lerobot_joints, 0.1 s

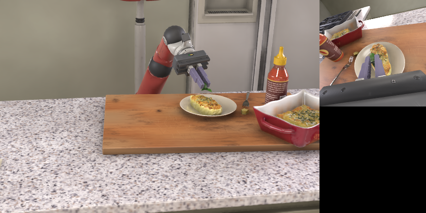R joints 22 32 -43 35 47 59 162, 638 -399 1014, 80 -40 -45, -48 -88 -7, 11. Torso joints 177. Camera 1378 -1651 1539, -54 75 -39, 80 59 2
{"j1.pos": 21.7, "j2.pos": 31.9, "j3.pos": -43.4, "j4.pos": 34.8, "j5.pos": 46.8, "j6.pos": 59.2, "j7.pos": 162.3, "grip.pos": 10, "t1.pos": 177.4}

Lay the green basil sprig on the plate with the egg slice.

{"j1.pos": 22.6, "j2.pos": 34.6, "j3.pos": -40.1, "j4.pos": 30.7, "j5.pos": 49.5, "j6.pos": 60.1, "j7.pos": 161.3, "grip.pos": 9, "t1.pos": 177.4}
